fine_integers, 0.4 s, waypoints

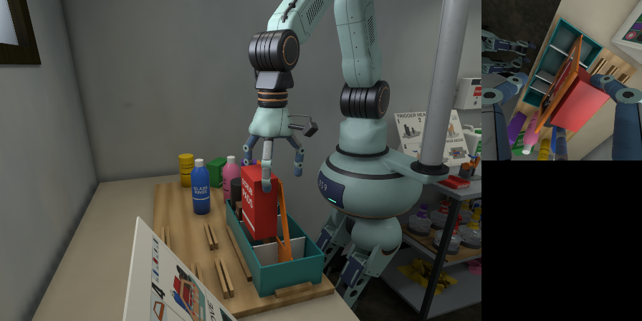R 398 220 230, -1 0 -100, 100 -1 -1, 106, tips 0 -66 147, 51 28 147, -51 28 147. Base. Camera 616 726 455, -27 -90 -33, -96 29 0
39768,22007,22952,-22324,-22024,54,10624,0,-6616,14665,5141,2798,14701,-5145,2819,14712,0,0,0

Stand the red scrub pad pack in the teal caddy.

39636,22010,19396,-22462,-21971,-35,9132,0,-6592,14628,4731,2681,14789,-4750,2683,14802,20,14,0
